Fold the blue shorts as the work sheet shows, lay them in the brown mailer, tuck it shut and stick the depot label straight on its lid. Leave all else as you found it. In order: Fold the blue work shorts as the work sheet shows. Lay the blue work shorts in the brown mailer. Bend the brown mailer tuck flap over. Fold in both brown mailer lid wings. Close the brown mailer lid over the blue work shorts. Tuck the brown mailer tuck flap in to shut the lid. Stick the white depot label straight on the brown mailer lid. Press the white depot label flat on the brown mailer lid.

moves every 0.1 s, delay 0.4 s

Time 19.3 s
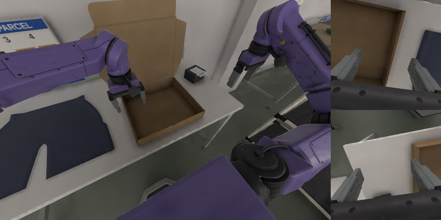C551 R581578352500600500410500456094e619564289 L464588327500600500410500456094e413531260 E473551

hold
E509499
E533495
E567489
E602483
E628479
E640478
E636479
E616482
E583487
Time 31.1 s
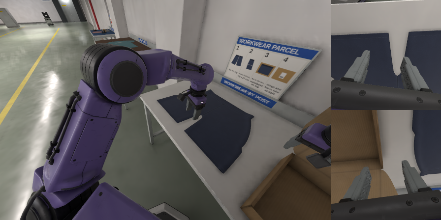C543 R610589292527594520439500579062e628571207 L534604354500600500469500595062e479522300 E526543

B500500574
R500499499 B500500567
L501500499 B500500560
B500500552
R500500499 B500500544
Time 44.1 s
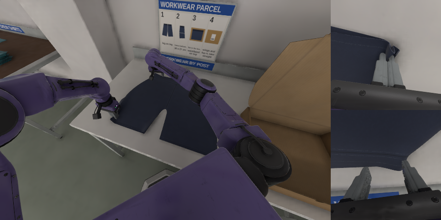C554 R486629425506586550401500512062e538584334 L429635336499600501404499529004e433529269 E474554

hold
R500501500
R500503500
R501506499
R501508499
R501509498
R501509498
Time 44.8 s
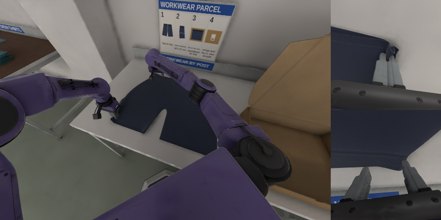C554 R486629425506586550401500512062e538584334 L429635336499600500404499529004e433530269 E474554

R501509498
R501509499
R501508500
R500506500
R500506500
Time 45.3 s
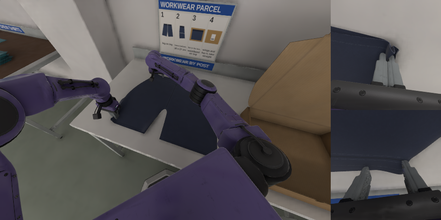C554 R487632425506586550401500512062e539585334 L429635336499600500404499529004e433530269 E474554

hold
R500504500
hold
hold
hold
R501504500499500500492
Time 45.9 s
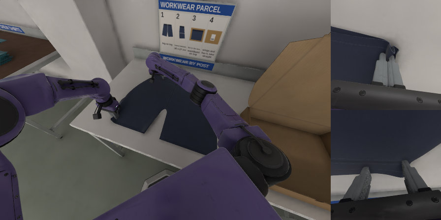C554 R487633425507586550401500512062e539586335 L429635336499600501404499529004e433530269 E474554

hold
R503504500499500501492
R503504500
R504504500499500500496
R505504500
R504504500499500500493
R505504500
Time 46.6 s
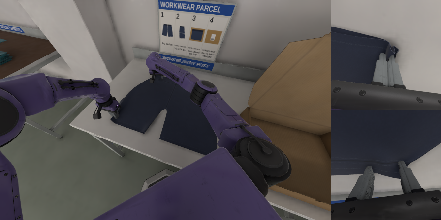C554 R487633425506586550401500512049e539586335 L429635336499600501404499529004e433530269 E474554

R504504500500500500496
R505504500
R505504501500501500494
R506505501
R505505501499501500495
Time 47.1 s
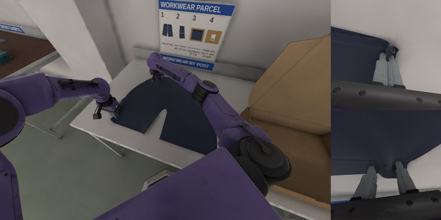C554 R488633424506587550401500512035e542586335 L429635336499600501404499529004e433530269 E474554

R506504501
R505504501499500500494
R506505501
R506505501500500500495
R506504501
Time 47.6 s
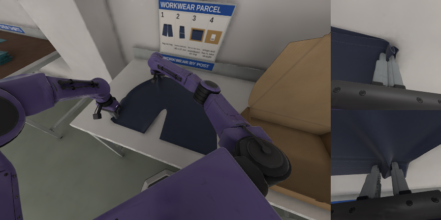C554 R489633424506586550401500513024e543586335 L429635336500600501404499529004e433530269 E474554

R506504501500500499496
R506504501
R506505501499500499496
R506505501
R507504501
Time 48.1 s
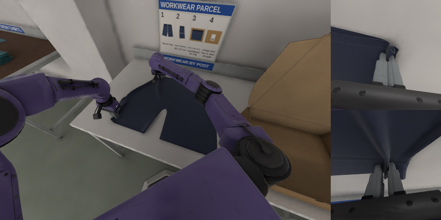C554 R491633424506586550401499512010e545587335 L429635336500600501404499529004e433530269 E474554

R507504501
R507505501
hold
R505504502
R505504502
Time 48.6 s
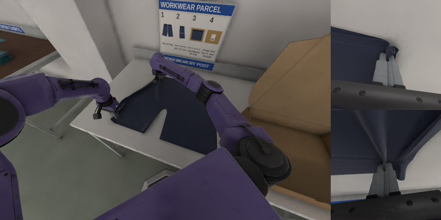C554 R492633424505587550401499512004e547587335 L429635336500600501404499529004e433530269 E474554

hold
hold
R504505502
hold
hold
hold
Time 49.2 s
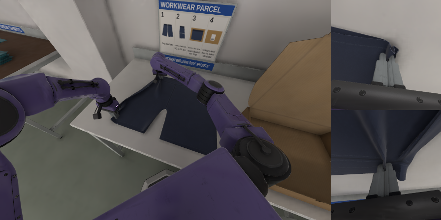C554 R493633423505587549401499512004e547587336 L429635336500600501404499529004e433530269 E474554

hold
R505499501500501499500 L505495497
R507494501 L509486496
R510489499 L515476494
R512484498501501499500 L520469492499500499500
R514479496 L526464490
R515477495 L530461488e506478480
R517478495 L534461487e507478479
R518479494 L536462486e507479478
R519479494 L539461486e505481478
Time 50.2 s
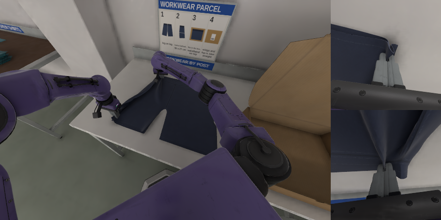C554 R494631423506587549401500513003e550586335 L432630334500600500404500529004e434526266 E474554

R519478494 L540459485e506481477
R519477493 L542456485e503483478
R519478493 L543456484e503484478
R520479492 L544457484e502486480
R520481493 L544459484e500489483
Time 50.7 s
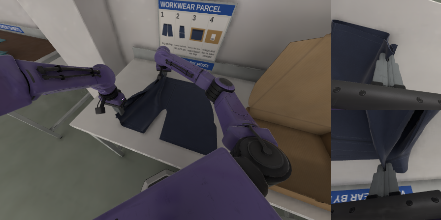C554 R500623421507586550401500513003e557583335 L445616330501600500404501530004e438518258 E474554

R520483493 L544461484e500491486
R520485493 L543464484e499493489
R520486493 L543467484e500495492
R520488492 L543470483e500497495
R519490493 L543474483e501499497
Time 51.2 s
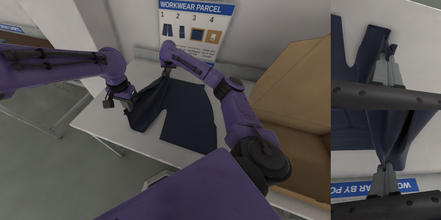C554 R508615418507586550401500513003e567581335 L462598323501600500404501529004e439511249 E474554

R520492492 L542478484e501501501
R524493491 L541486485e502502504
R531495489 L539493485e502504508
R535499487 L538502486e506505509
R537504487 L538508486e506506511
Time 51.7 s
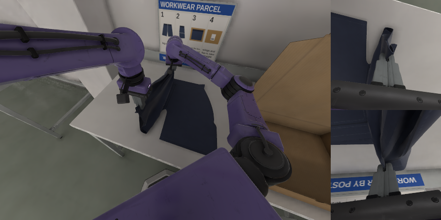C554 R515610415507586550401500513003e573580333 L477587318500600500404500529004e439510246 E474554

R536510487 L537514486e508508512
R534514488 L534516487e510507511
R525512491 L525513490
R515508494
L506503497
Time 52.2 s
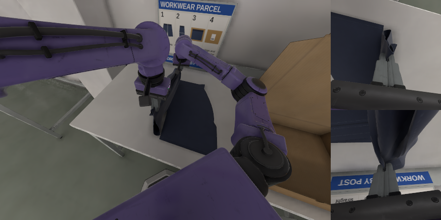C554 R525609411507586550401500513003e583579329 L491585312500600499404500529004e441511248 E474554

hold
hold
hold
hold
hold
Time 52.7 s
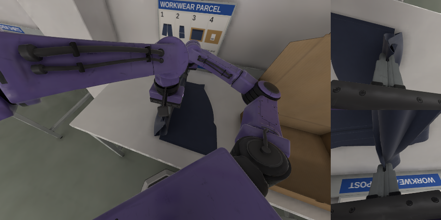C554 R534612408507586550401500513003e591580324 L501589309501600500404501529004e443513251 E474554

R500500500
hold
hold
hold
hold
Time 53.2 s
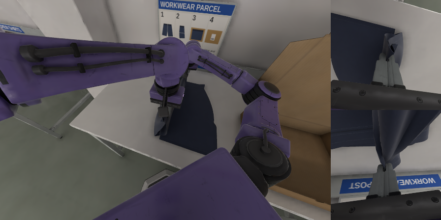C554 R534612408507586550401500513003e591580324 L501589309501600499404501529004e443513251 E474554

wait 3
R499500500 L499500500
R498500500 B500500498
R497500501500499500500 L498500500 B500500496
R496500501 B500500493
R495500501 L498499499500499500500 B500500492
R493500501500499500500 L497499499 B500500490
R489499501500498500500 L495499499500498500500 B500500489
R486499502e491503505 L493500499500498500500 B500500487
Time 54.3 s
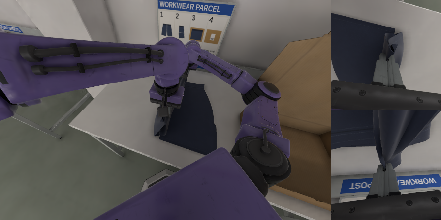C554 R534613408507586550401500513003e591580325 L500589309501600499404501529004e443513251 E474554

R483499502500497500500e489504506 L492500499500497500500 B500500486
R481500503500497500500e486506507 L491500499500497500500 B500500484
R478500503500496500500 L490500499500496500500 B500500483
R476500503 L488500498500496500500 B500500482
R473500502501496500500 L487500498500496500500 B500500480
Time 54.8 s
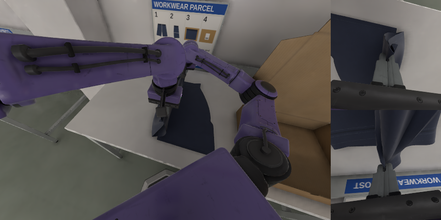C554 R531612408506587550401500511003e589580326 L499589309501600500404501528004e442512250 E474554

R471499502501496500500 L486499498500496500500 B500500479
R468499502501495500500 L485499498500495500500 B500500478
R466499502500495500500 L485499497499495500500 B500500477
R464500502500494500500 L483500497499495500500 B500500476
R462500501500494500500e473503509 L483499497499495500500 B500500475
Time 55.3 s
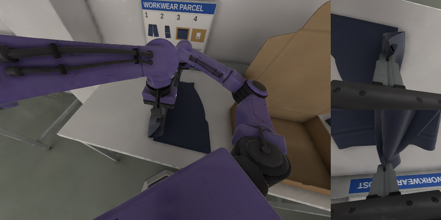C554 R522613409504587550400500507003e583581329 L495589308501600500403501523004e440511248 E474554

R460500501501494500500 L482500496500494501500 B500500475
R458500500501494500500 L481500496500494501500 B500500474
R457500499501493500500 L480500495500493500500 B500500474
R456499498500493500500 L480500494500493500500 B500500473
R455499498500493500500e466500506 L480499494500493500500 B500500473
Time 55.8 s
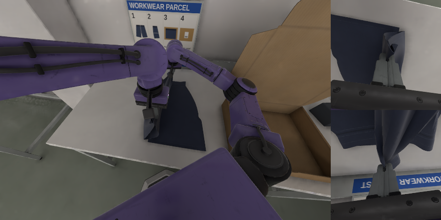C554 R508613410500587550400500499003e573582333 L488589308501600499401501516004e437510246 E474554

R455499497500493500500e465501505 L480499494500493500500 B500500473
R454500496501493500500e464502504 L480499494500493500500 B500500474
R454500495501493500500 L479500493500493500500 B500500474
R454500494501493500500 L479500493500493500500 B500500474
R455499493500493500500 L480500492499493500500 B500500474
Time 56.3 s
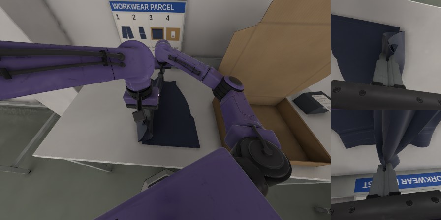C554 R493613410496587550400501491003e563581336 L482589306501600500400501508004e433508242 E474554

R455499493500493500500e466498499 L480500492499494500500e487498490 B500500474
R456499492500493501500e466498497 L481499492499494500500e487499489 B500500475
R456500492501493501500e466499496 L481499492500494500500e488498488 B500500476
R457500491501493501500e467497495 L481499492500493500500e490498487 B500500477
R458500490501493500500e467496494 L482500491500493500500e491498487 B500500478
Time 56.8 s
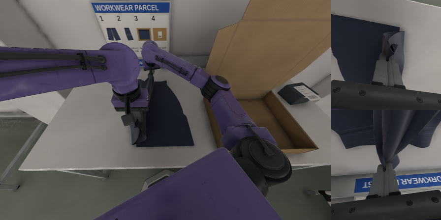C554 R474613408491587549402501481003e548581336 L473589304501600500400501498004e429507238 E474554

R460499490501494500500e467496493 L483500491500494500500e491498488 B500500479
R462499489500494500500 L484500491500494500500e492498488 B500500481
R464499489500494500500 L484499492500494500500e492498488 B500500482
R465500489500495500500 L485500492500495500500 B500500483
R468500490501495500500 L486500492500495500500 B500500484
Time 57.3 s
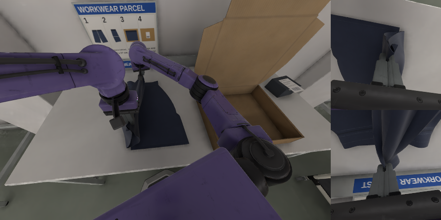C554 R460613405487586549404501473003e537580335 L467589301501600500401501490004e425506233 E474554

R470500491501495501500 L488500492500495501500 B500500486
R473499491501495500500 L489499492 B500500487
R475499491500496501500 L490499493499496500500 B500500489
R478500491500497500500 L491499494499496500500 B500500491
R479500492500497500500 L491500494 B500500493
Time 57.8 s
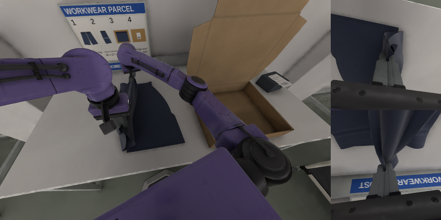C554 R445613401484586548406501466003e525578331 L461589298501600500402501482004e422505229 E474554

R482500493500497500500 L492500495500497500500 B500500494
R485499494 L494500496 B500500496
R488499495500498500500 L496499496500498500500 B500500498
R490500496 L497500497
R492500497 L497500497500499500500
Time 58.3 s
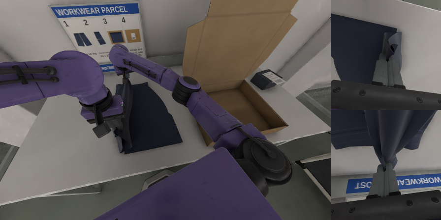C554 R437613398481586547408501462003e519576328 L457589296501600499402501478004e421505226 E474554

R495500498500499500500 L497500498500499500500
R496500498
hold
hold
hold
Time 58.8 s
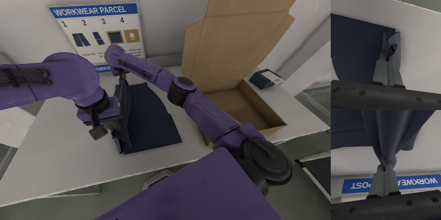C554 R433613396480587546408501460003e513575325 L455589294501600500403501476004e420505224 E474554

hold
R511508502501501500500 L510505502e500502509
R522516505501502501500 L520512504500501501500e501504518
R532526507501503501500 L529520506e499508529
R535532508501503501500 L533526507e496511535
R533535507501503501500 L533528507e497513537
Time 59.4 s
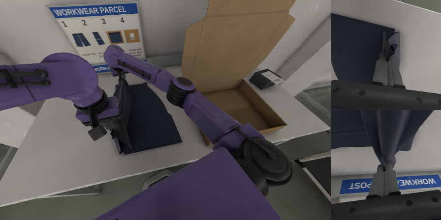C554 R432613396480586546409501459003e514575326 L455589294501600500403501475004e420505224 E474554

R529535505501503501500 L531529505e503511534
R523532503501503501500 L526525504
R517526503501504501500 L520520503
R511516502 L513512502
R505509501501502500500
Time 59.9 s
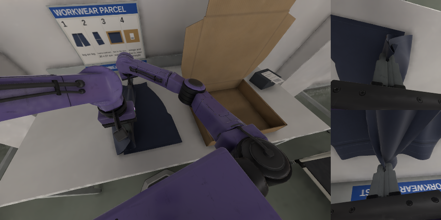C554 R443622398481586548407500462003e525581331 L465597296499600499403499476004e420507234 E474554

L502502500
hold
hold
hold
hold
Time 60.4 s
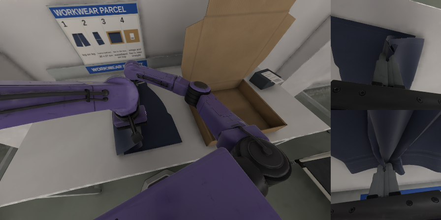C554 R448630399482585550406500466003e533586333 L472603298500600500403500476004e423510241 E474554

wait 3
Le493503502
Le481511509
Le470519515
Le463526520
Le461532522
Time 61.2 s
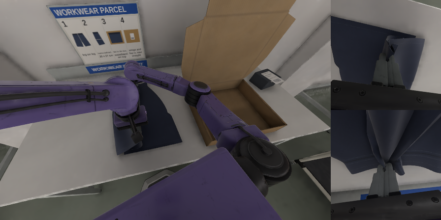C554 R448630399482585550406500466003e533586333 L472603298500600500403500476004e423510242 E474554

Le462536523
L504504501e470535524
L514514503e489528527
L524524505e508520530
L533533506e523515532
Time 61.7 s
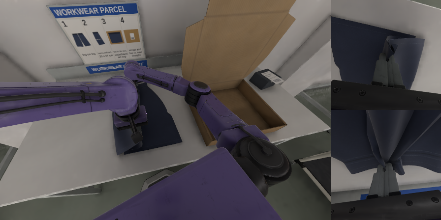C554 R448630399482585550406500466003e533586333 L472603298500600500403500476004e411519248 E474554

L538537507e530514532
L539539507e534514531
R500500500 L538538507e535515529
L536537506e534516526
L535535506e533517524
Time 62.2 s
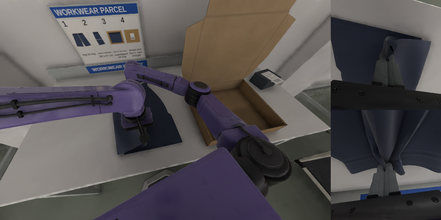C554 R448630399482585550406500466003e533586333 L477609299500600499403499476004e410526257 E474554

L533534506e530519522
L529530506e525521520
L524526505e521520517
L518520504e515515512
L512513502e510509507
